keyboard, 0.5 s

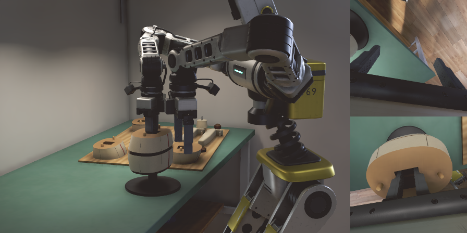R -71 364 1470, 0 100 0, 38 0 93, 22. L 19 325 1239, 0 100 0, 18 0 -98, 110. Base. Camera 524, 0 20 98, 100 0 0

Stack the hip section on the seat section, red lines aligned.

R> a1 f8 s1 z6
